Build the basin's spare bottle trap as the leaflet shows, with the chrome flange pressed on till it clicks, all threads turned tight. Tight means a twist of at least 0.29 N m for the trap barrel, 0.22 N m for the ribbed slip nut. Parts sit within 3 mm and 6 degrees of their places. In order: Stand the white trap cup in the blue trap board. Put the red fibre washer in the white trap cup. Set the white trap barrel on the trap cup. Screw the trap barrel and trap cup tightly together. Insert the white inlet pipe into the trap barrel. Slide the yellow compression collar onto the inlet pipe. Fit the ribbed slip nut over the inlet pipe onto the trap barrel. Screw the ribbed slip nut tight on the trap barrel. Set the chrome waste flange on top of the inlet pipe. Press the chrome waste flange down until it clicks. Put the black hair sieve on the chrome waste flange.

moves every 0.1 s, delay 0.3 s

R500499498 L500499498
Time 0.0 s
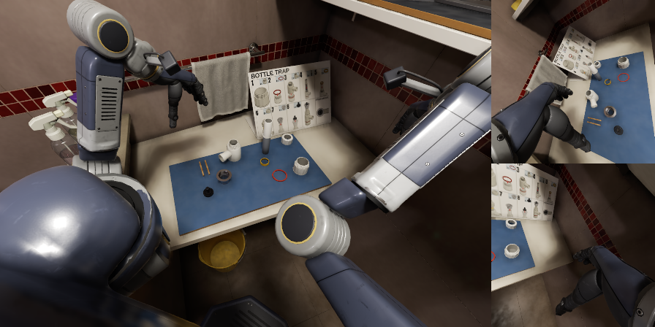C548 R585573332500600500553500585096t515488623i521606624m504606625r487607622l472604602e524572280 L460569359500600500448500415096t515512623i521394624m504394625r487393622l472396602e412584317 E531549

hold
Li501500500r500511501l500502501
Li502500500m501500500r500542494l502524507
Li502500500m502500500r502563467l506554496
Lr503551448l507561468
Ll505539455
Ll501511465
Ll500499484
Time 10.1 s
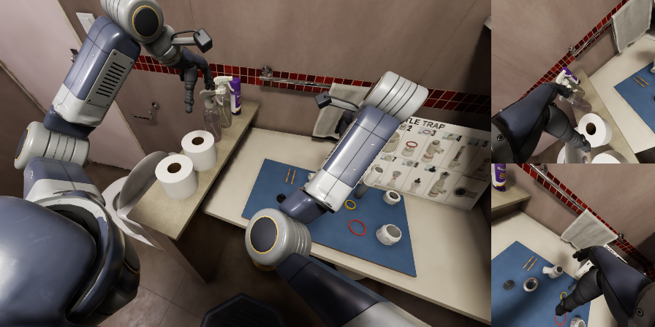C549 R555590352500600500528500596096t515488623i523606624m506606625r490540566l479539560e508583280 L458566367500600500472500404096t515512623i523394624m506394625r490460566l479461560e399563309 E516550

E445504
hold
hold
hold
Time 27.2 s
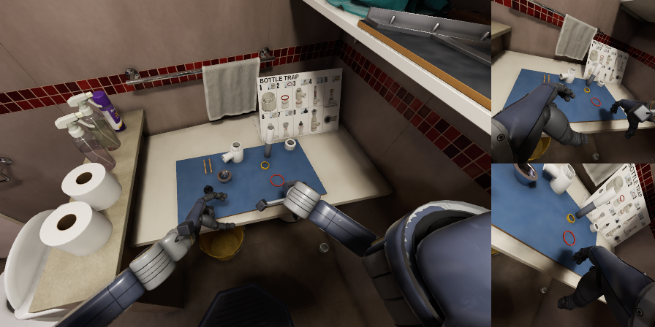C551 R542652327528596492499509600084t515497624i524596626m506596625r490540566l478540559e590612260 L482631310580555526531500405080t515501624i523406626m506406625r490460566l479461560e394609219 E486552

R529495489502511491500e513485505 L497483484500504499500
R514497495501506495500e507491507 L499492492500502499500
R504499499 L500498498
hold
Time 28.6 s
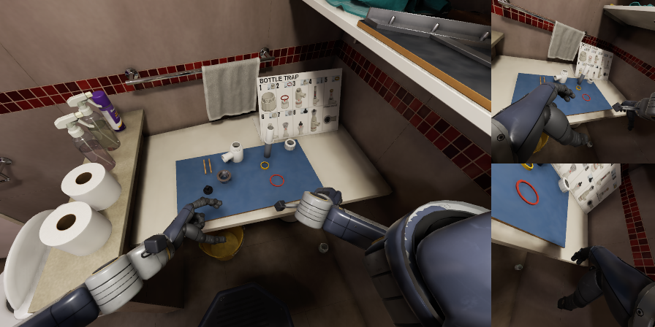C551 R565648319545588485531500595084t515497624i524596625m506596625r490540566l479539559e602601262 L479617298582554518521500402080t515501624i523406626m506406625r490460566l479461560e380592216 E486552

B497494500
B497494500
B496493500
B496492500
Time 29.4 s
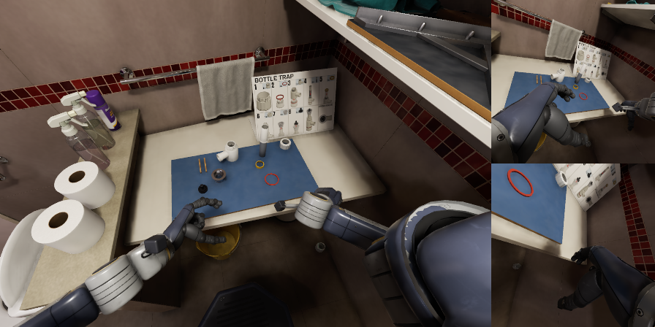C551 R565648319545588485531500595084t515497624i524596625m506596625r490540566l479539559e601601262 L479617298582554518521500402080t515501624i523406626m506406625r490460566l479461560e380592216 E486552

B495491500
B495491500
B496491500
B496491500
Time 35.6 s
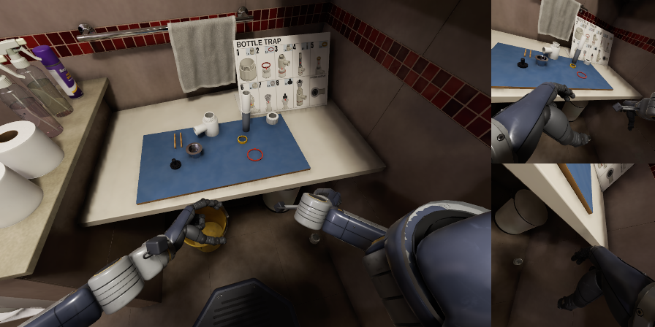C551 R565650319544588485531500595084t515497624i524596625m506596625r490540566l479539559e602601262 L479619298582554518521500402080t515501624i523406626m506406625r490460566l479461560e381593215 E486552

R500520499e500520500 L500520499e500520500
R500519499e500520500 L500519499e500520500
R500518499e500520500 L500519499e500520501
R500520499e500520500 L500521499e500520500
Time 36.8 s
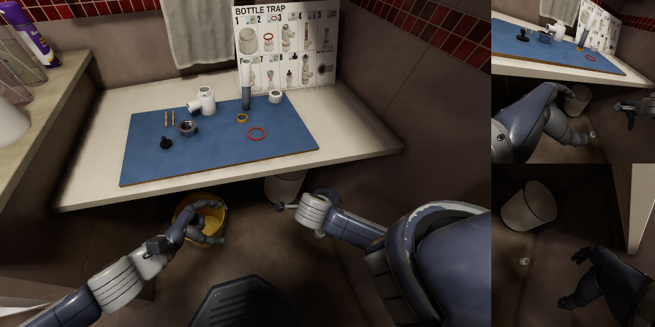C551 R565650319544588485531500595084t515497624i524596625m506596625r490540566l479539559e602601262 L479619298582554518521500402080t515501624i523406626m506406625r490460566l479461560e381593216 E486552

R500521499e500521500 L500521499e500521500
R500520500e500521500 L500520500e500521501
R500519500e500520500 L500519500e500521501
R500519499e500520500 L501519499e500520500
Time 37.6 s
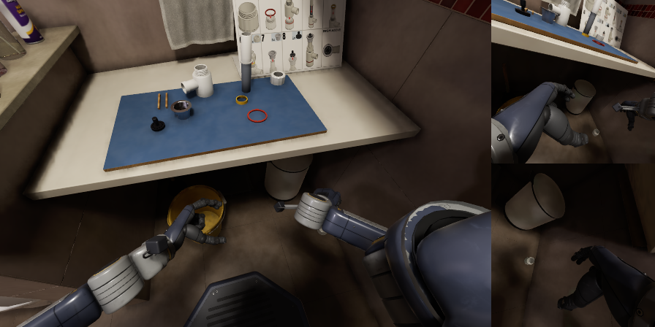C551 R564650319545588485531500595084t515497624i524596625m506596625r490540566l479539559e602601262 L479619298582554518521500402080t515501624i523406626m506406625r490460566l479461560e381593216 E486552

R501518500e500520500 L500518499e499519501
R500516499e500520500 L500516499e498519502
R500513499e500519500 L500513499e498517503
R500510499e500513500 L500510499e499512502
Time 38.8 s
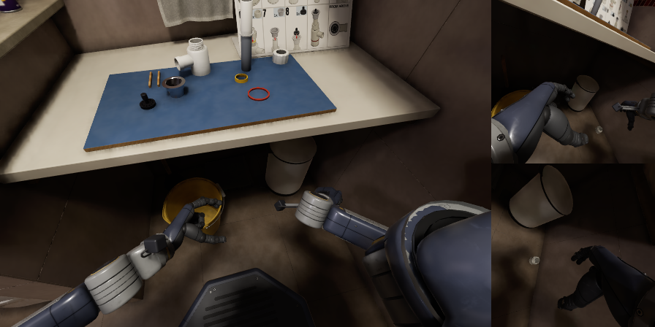C551 R565648319545588485531500595084t515497624i524596625m506596625r490540566l479539559e602601262 L479617298582554518521500402080t515501624i523406626m506406625r490460566l479461560e380592216 E486552

R500504500e500504501 L500504499e500504500
R500509499e500509501 L500508500e500509501
R500513499e500514500 L500513500e500514501
R500516500e500518500 L500517499e500517500
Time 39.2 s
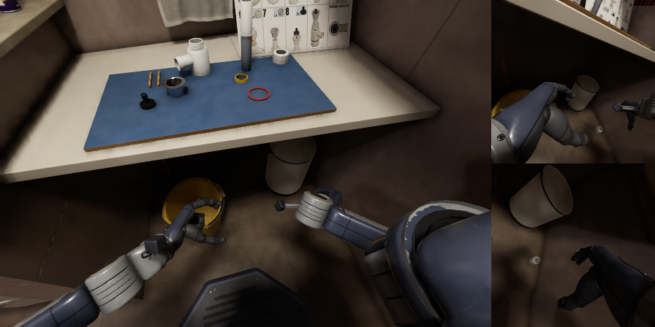C551 R565648319544588485531500595084t515497624i524596625m506596625r490540566l479539559e602601262 L479617298582554518521500402080t515501624i523406626m506406625r490460566l479461560e380592216 E486552

R500521500e500520500 L500521499e500520499
R500525499e500521500 L500525499e502522498
R500525499e500521499 L500525499e502523498
R500521499e500521500 L500521499e501521499
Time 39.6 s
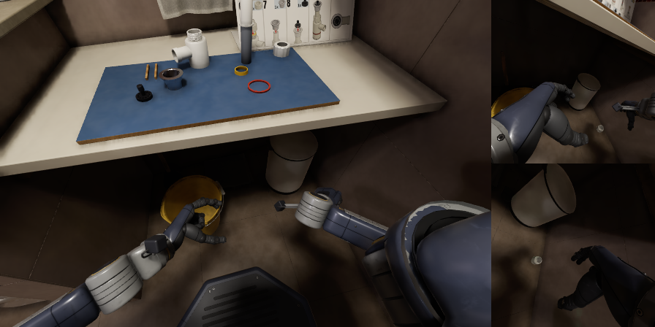C551 R565649319545588485531500595084t515497624i524596625m506596625r490540566l479539559e602600262 L479618298582554518521500402080t515501624i523406626m506406625r490460566l479461560e380591216 E486552

R500519499e500520500 L500519499e500520501
R500519500e500520500 L500520500e500520501
R500520500e500520500 L500520500e500520500
R500519499e500520500 L500519499e500520500
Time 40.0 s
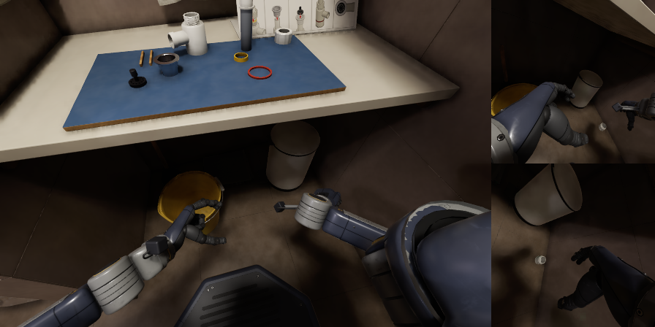C551 R565650319544588485531500595084t515497624i524596625m506596625r490540566l479539559e602600262 L479619298582554518521500402080t515501624i523406626m506406625r490460566l479461560e381592215 E486552

R500520499e500520500 L500519499e500520500
R500519500e500520500 L500519499e500520501
R500520500e500520500 L500520500e500520501
R500521499e500520500 L500521500e500520500
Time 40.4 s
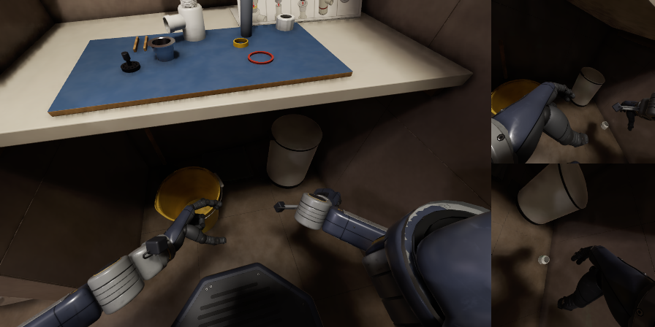C551 R564650319544588485531500595084t515497624i524596625m506596625r490540566l479539559e602600262 L479619298582554518521500402080t515501624i523406626m506406625r490460566l479461560e381592216 E486552

R500519499e500520500 L500519499e500520500
R500519500e500520500 L500519499e500520500
R500520500e500520500 L500520499e500520500
R500520500e500520500 L500520499e500520500
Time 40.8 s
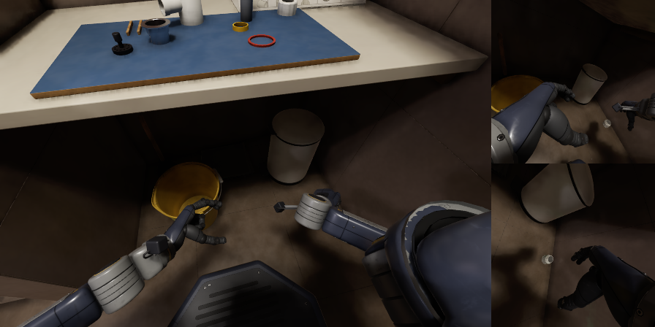C551 R565650319545588485531500595084t515497624i524596625m506596625r490540566l479539559e602600262 L479619298582554518521500402080t515501624i523406626m506406625r490460566l479461560e381592216 E486552

R500519499e500520500 L500519500e500520500
R500519499e500520499 L500519500e500520500
R500518500e500520500 L500519499e500520501
R500520500e500520500 L500520499e500520500
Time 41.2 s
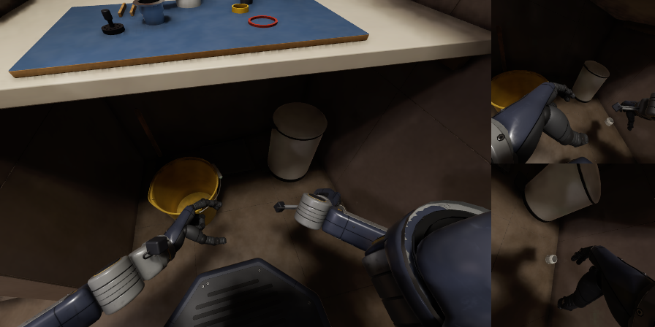C551 R565650319545588485531500595084t515497624i524596625m506596625r490540566l479539559e602600262 L479619298582554518521500402080t515501624i523406626m506406625r490460566l479461560e381592216 E486552

R500519500e500520500 L500519500e500520500
R500518499e500520500 L500519500e500520501
R500516499e500520500 L500517499e499519502
R501513500e501518500 L500512499e498517503
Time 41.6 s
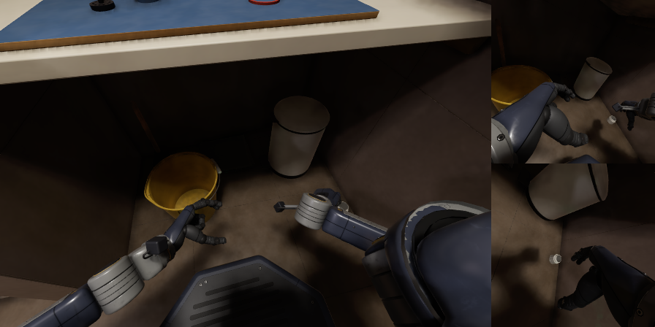C551 R565650319545588485531500595084t515497624i524596625m506596625r490540566l479539559e602600262 L479619298582554518521500402080t515501624i523406626m506406625r490460566l479461560e381592216 E486552

R501508500e500512500 L501507499e499511502
L500503500
L500501500
hold
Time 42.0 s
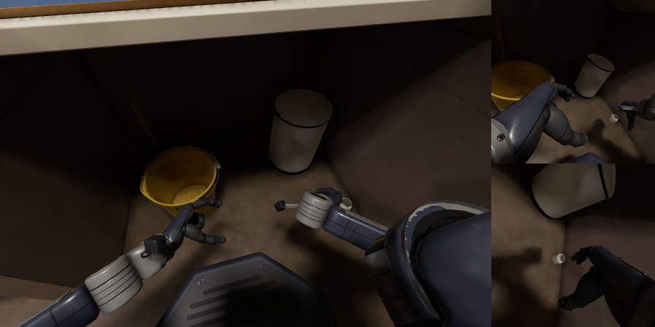C551 R565648319545588485531500595084t515497624i524596625m506596625r490540566l479539559e602600262 L479617298582554518521500402080t515501624i523406626m506406625r490460566l479461560e380591216 E486552

hold
hold
R506507505500499500500
R513514511500497501500
R522522517500495501500e517477504
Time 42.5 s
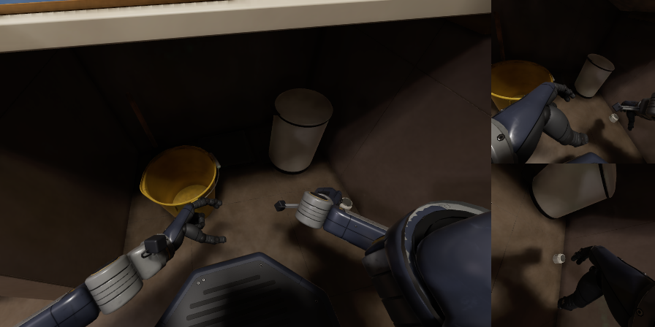C551 R565648319545588485531500595084t515497624i524596625m506596625r490540566l479539559e602601262 L479617298582554518521500402080t515501624i523406626m506406625r490460566l479461560e380592216 E486552

R528529522501493501500e519472506
R531532525501492502500e513480501
R531532525500492502500
R531532525501492502500
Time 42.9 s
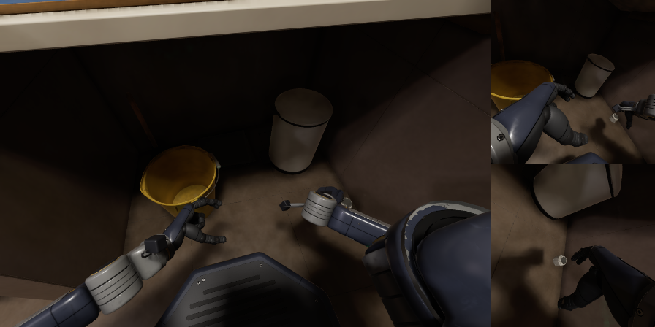C551 R570654324545589487527501596084t515497624i524596625m506596625r490540566l479539559e606596262 L479617298582554518521500402080t515501624i523406626m506406625r490460566l479461560e380592216 E486552

R531532526501492502500
R531532526501492501500
R531532526501492501500
R531532525501492501500
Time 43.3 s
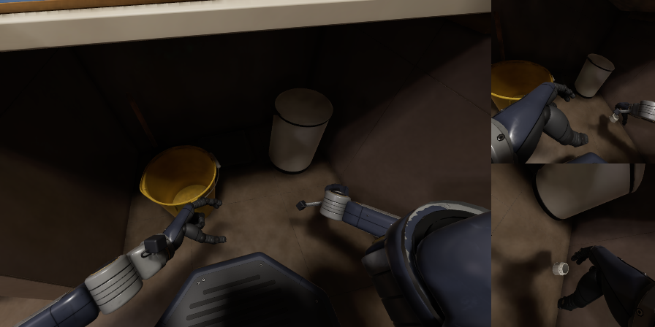C551 R584669335544590493515501599084t515497624i524596625m506596625r490540566l479539559e610589263 L479617298582554518521500402080t515501624i523406626m506406625r490460566l479461560e380592216 E486552

R530530524501493501500
R523524519501494501500
R514517512501495501500
R507508506
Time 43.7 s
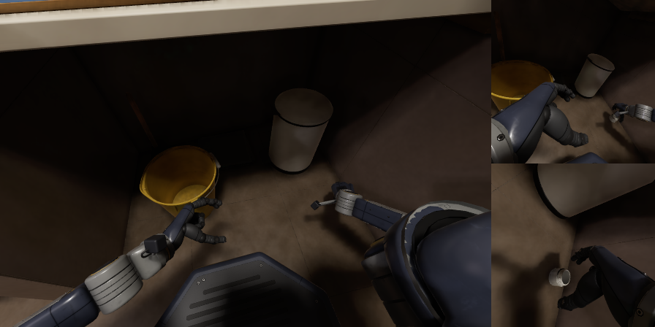C551 R599683347543590498503501600084t515497624i524596625m506596625r490540566l479539559e609590267 L479617298582554518521500402080t515501624i523406626m506406625r490460566l479461560e380592216 E486552

hold
hold
hold
hold
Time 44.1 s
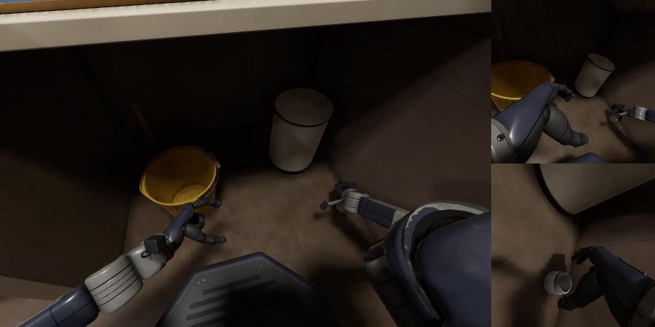C551 R606691353542591501496500600084t515497624i524596625m506596625r490540566l479539559e606592271 L479617298582554518521500402080t515501624i523406626m506406625r490460566l479461560e380592216 E486552

hold
R500500501
hold
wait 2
R503506500
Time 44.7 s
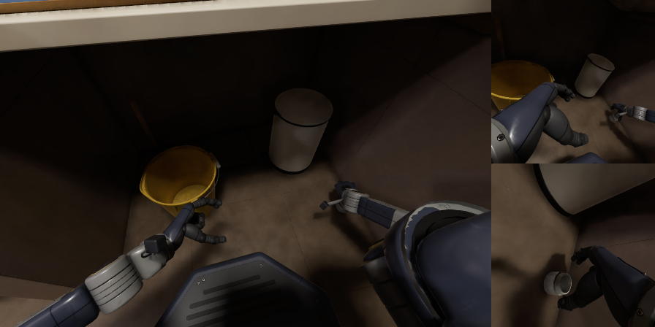C551 R606691353542591502496500600084t515497624i524596625m506596625r490540566l479539559e606592271 L479617298582554518521500402080t515501624i523406626m506406625r490460566l479461560e380592216 E486552

R506513500
R509518500
R511521500
R511520500
R509518500
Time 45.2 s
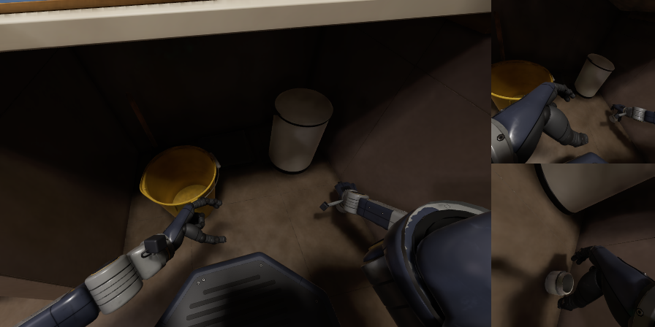C551 R607694353542591501496500600084t515497624i524596625m506596625r490540566l479539559e605594272 L479617298582554518521500402080t515501624i523406626m506406625r490460566l479461560e380592216 E486552

R506513500
R504508500
R502503500
R500501500
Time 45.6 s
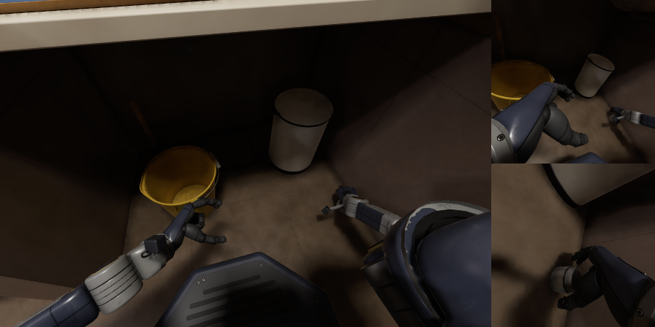C551 R612704354542591501496500600084t515497624i524596625m506596625r490540566l479539559e599601272 L479617298582554518521500402080t515501624i523406626m506406625r490460566l479461560e380592216 E486552

hold
hold
hold
hold
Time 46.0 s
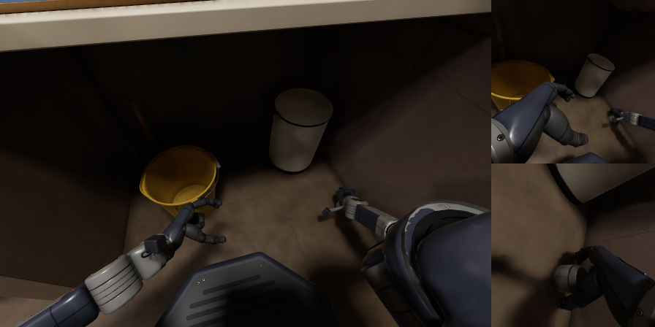C551 R613706354542591501496500600084t515497624i524596625m506596625r490540566l479539559e597603273 L479617298582554518521500402080t515501624i523406626m506406625r490460566l479461560e380592216 E486552

Rt500505500i500495500m500495500
hold
Rt500505500i500495500m500495500
Rt500505500i500495500m500495500
Rt500505500i500495500m500495500
Ri500495500m500495500
Rt500504500i500495500m500495500
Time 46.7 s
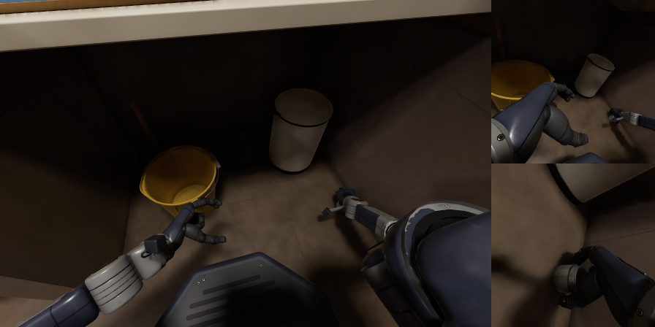C551 R613706354542591501496500600074t515502624i524591625m506592625r490540566l479539559e597603273 L479617298582554518521500402080t515501624i523406626m506406625r490460566l479461560e380592216 E486552

Rt500504500i500495500m500495500
Rt500504500i500495500m500495500
Rt500504500i500495500m500495500
Rt500504500i500495500m500495500
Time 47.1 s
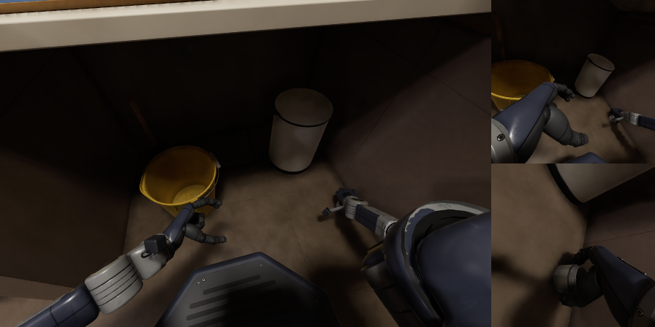C551 R613706354542591501496500600063t515507624i524585625m506585625r490540566l479539559e597603273 L479617298582554518521500402080t515501624i523406626m506406625r490460566l479461560e380592216 E486552

Rt500499500i500501500m500499500
Rt501513499i499495499m500495499r500500499l500500499
Rt502528495i499488498m500489497r500500497l500500497
Rt503538491i498482497m500484495
